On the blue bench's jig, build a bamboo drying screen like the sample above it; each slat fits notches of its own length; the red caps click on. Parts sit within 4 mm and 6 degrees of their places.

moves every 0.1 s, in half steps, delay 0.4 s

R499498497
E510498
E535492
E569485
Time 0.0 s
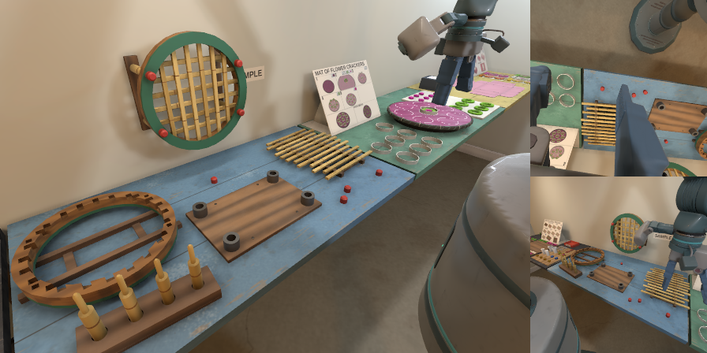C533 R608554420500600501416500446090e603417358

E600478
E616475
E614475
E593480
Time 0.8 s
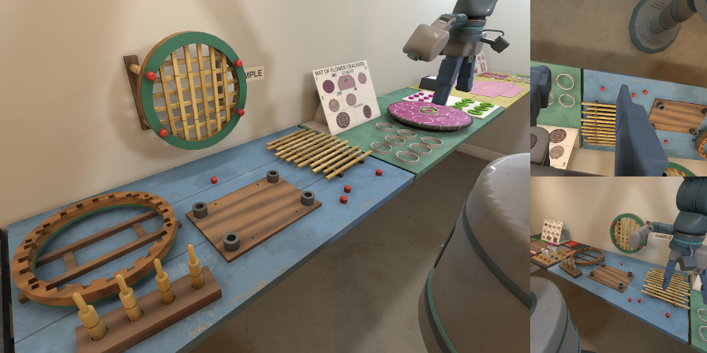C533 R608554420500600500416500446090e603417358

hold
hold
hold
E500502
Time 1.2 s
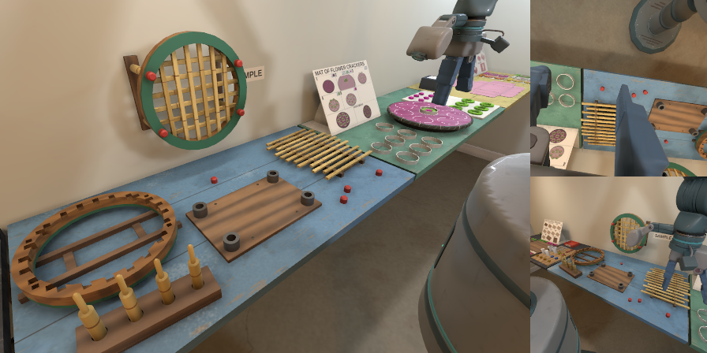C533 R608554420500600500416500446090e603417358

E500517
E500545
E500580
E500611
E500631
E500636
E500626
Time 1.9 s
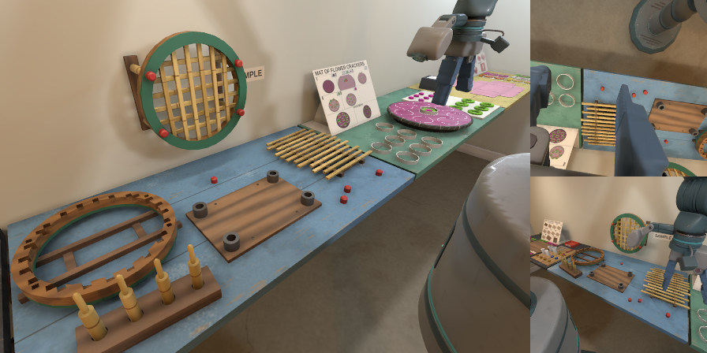C533 R608554420500600500416500446090e603417358

E500602
E500567
hold
hold
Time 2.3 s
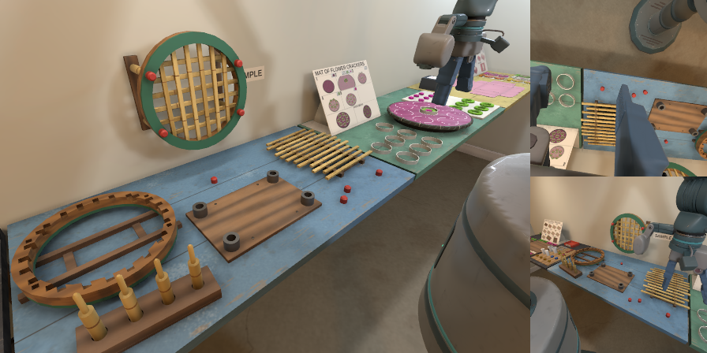C533 R608554420500600500416500446090e603417358

hold
hold
hold
hold
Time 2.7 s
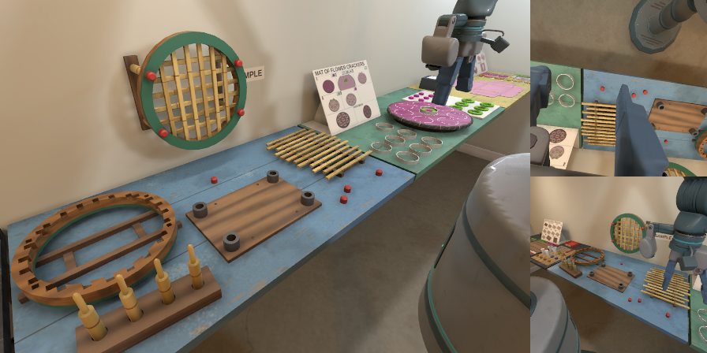C533 R608554420500600500416500446090e603417358

hold
R499496497
hold
Re499506494
Re499510490
Re499512487
R499494497e499512487
Re498516485
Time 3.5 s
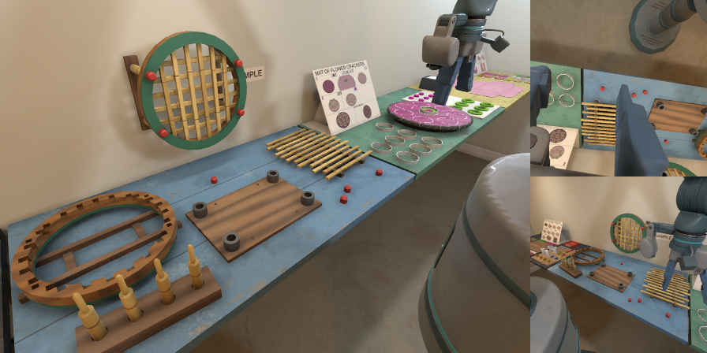C533 R608553421500600500416500446090e603417358

Re498520485
Re497522482
Re498524480
Re497526479
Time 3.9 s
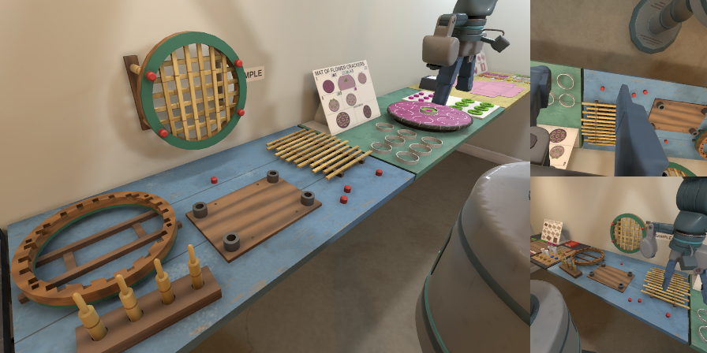C533 R608553421500600501416500446090e603419355

Re498528477
Re498530477
Re498532477
Re498532477
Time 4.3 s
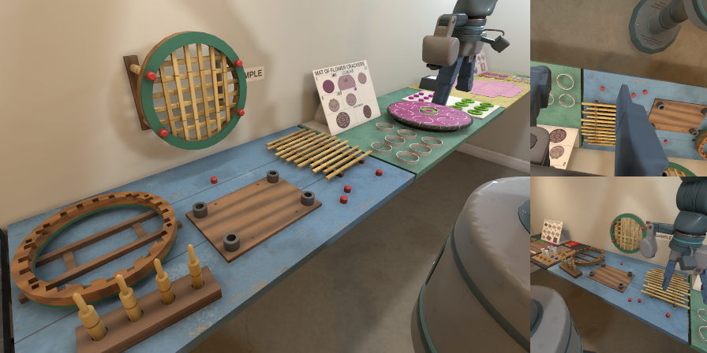C533 R608553420500600501416500446090e603424351

Re497534479
Re498534480
Re498534480
Re497534482
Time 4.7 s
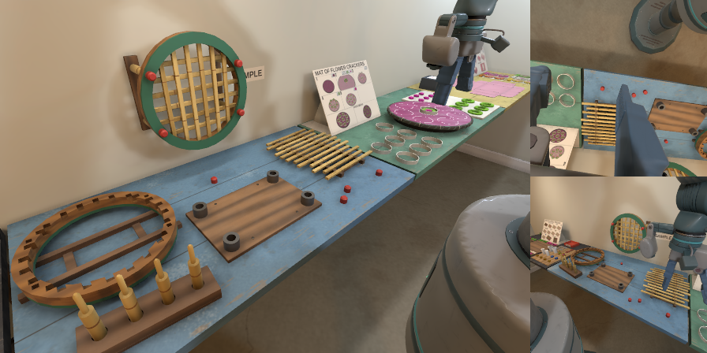C533 R608553420500600501416500446090e602430345

Re499534483
Re498534485
Re498536485
Re498538485
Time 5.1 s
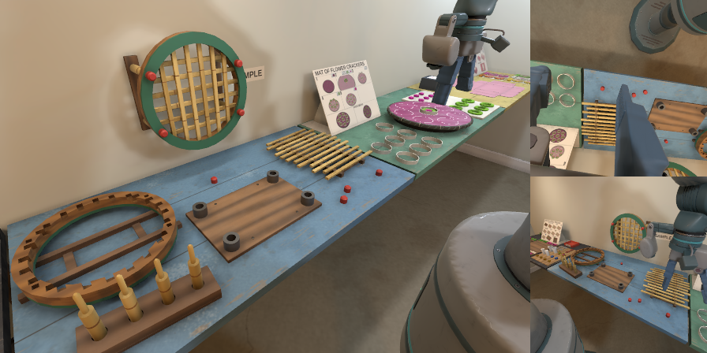C533 R608553420500600501416500446090e602437340

Re498538485
R499498497e499538487
Re499538487
Re499534490
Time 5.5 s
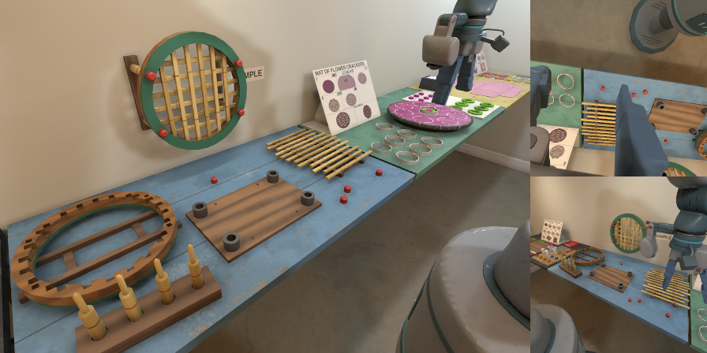C533 R608553420500600501416500446090e601444336

Re500528493
R499500497e500522496
Re499518497
hold
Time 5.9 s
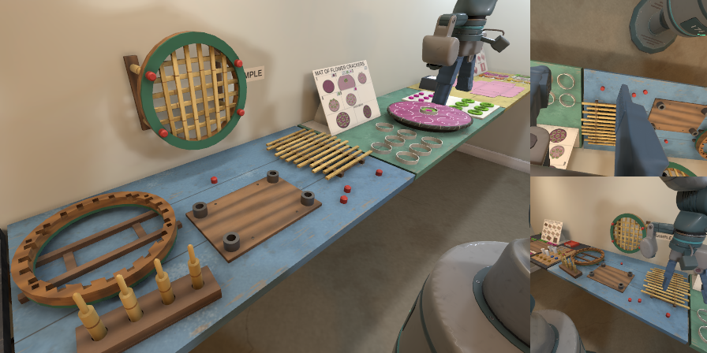C533 R608553420500600501416500446090e601452332

Re500512500
hold
hold
hold
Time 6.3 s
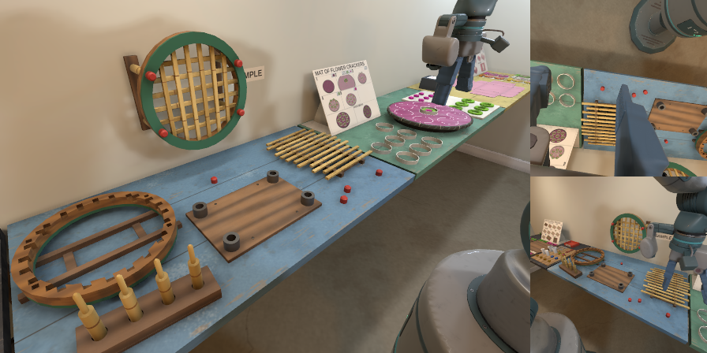C533 R608554420500600501416500446090e601457331

hold
R487504499500500500460
R468510501500500500460
R440518505502498501460
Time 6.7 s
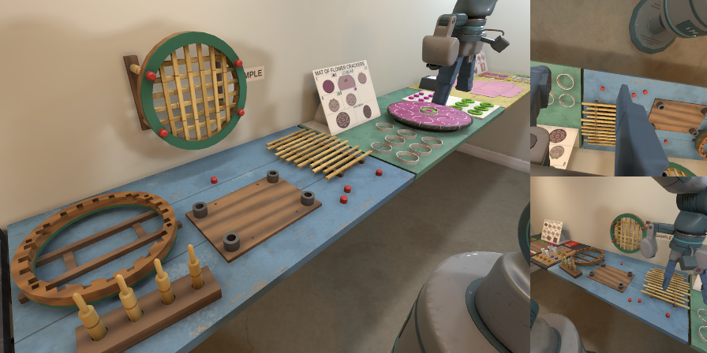C533 R608553420500600500416500446090e601459330

R416526509503496502460
R395536512507494504474
R384540513510492507500
R380540514512492508500
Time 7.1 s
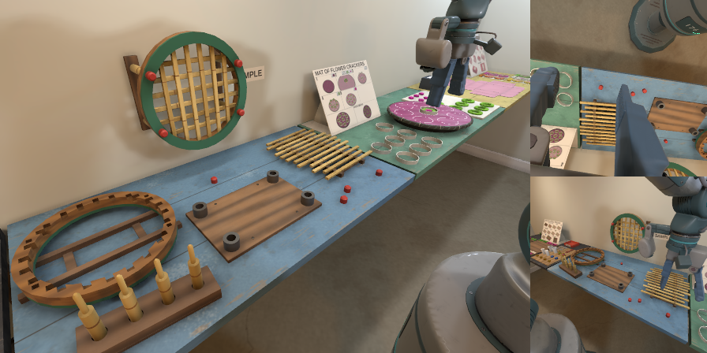C533 R603555421500600500416500446072e600459331

R379540513513490509500
R379542514512490511500
R379540515512490511500
R379542515511488511500
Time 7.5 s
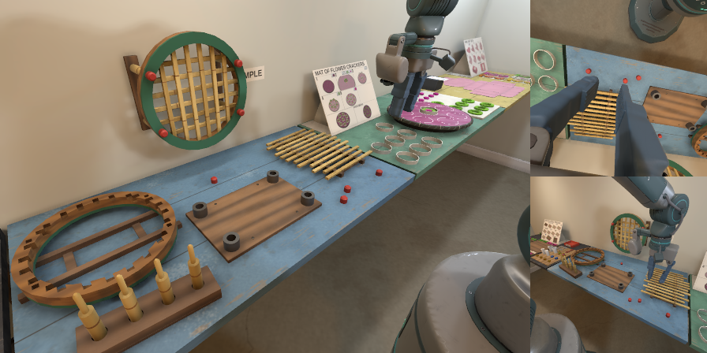C533 R581563424497600505419501442032e596460334

R378542515511488512500
R379540516511490512500
R378540515512490511500
R379542514512488511500
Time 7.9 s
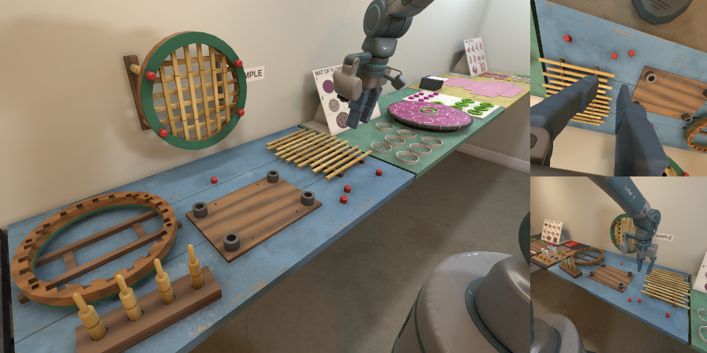C533 R554573428490599513423501436032e588462340

R379542515512488514500
R380542516511490514500
R380542517510490513500
R381542516509488513500
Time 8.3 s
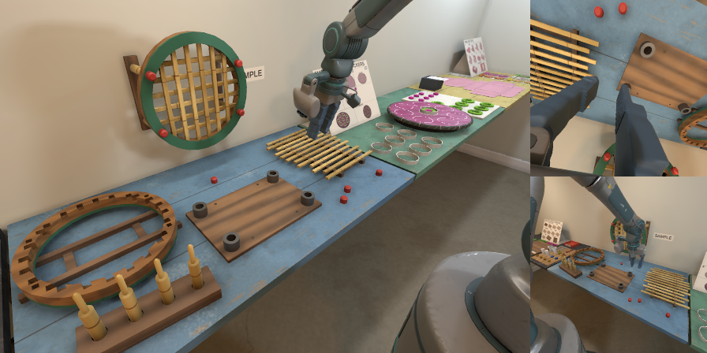C533 R532581431483597518428501431032e578467347

R380544517511488512500
R381544515510490512500
R381544516510490512500
R384544516510490513500
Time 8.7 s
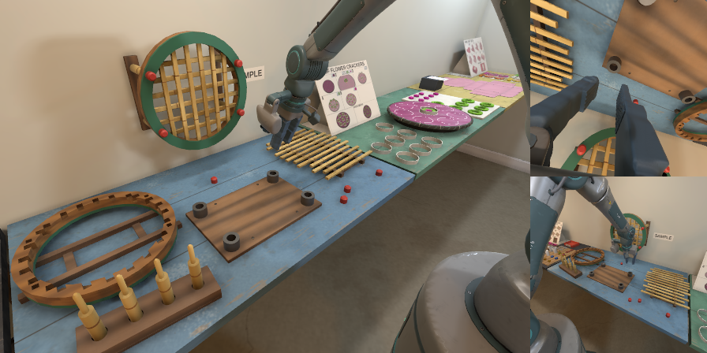C533 R505591434474594523433500425032e566475355

R388546515506492511500
R407542512503496508500
R430538509504498505500
R462528505
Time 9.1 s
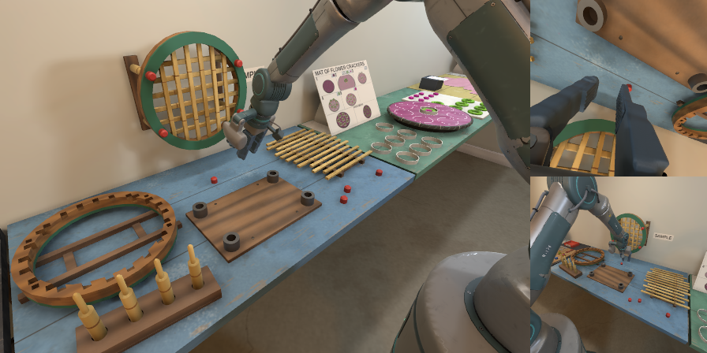C533 R476602438464589527440501420032e552486361

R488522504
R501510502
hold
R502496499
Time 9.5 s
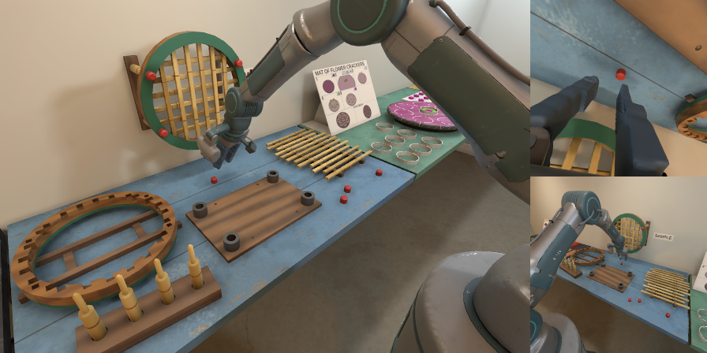C533 R457611440460587528443500418032e540500365

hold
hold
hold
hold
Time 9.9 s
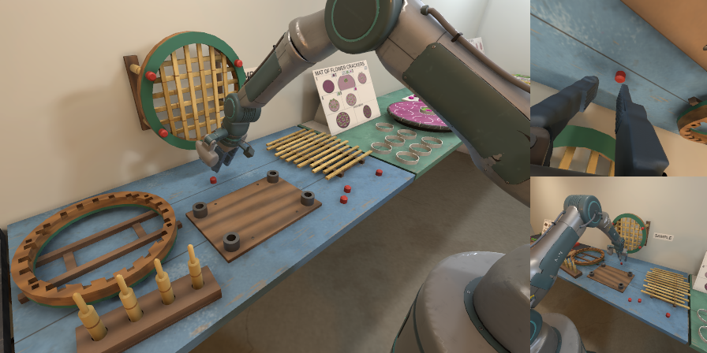C533 R457614440460587529443500418032e539503366

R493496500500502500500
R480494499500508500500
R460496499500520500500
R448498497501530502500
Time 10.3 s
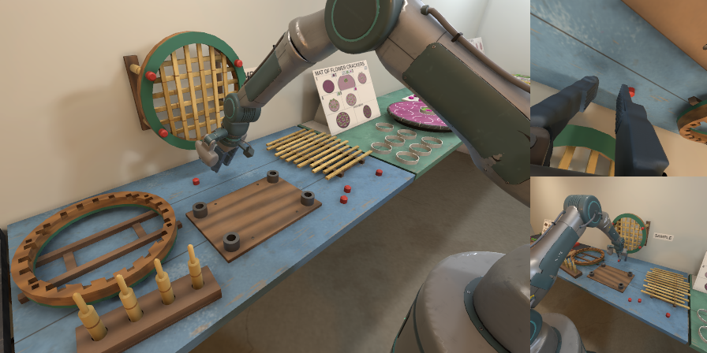C533 R457614440459587529443500418032e539502366

R449512498503530500500
R462524500503526500500
R482538499500516500500
R496540499
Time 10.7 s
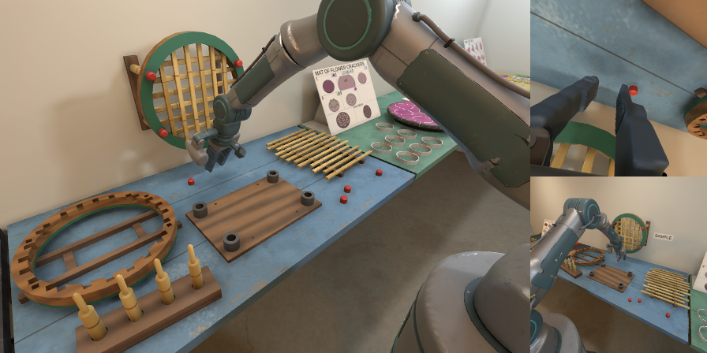C533 R452613440462587531437500423032e535505365

R500534506
R498524512
R499518510
R501512508
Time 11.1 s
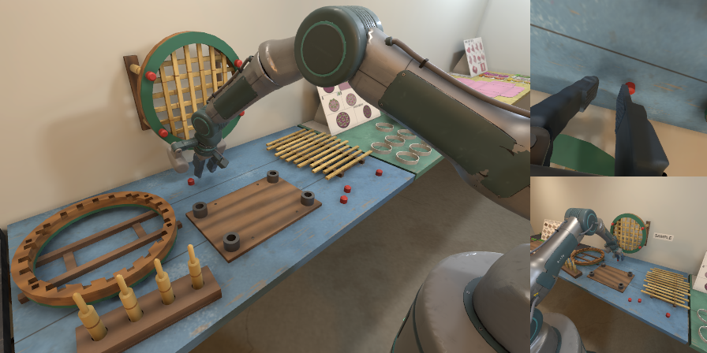C533 R443620440468587538424501435032e528514364

R502506504
hold
R501496498500500500480
hold
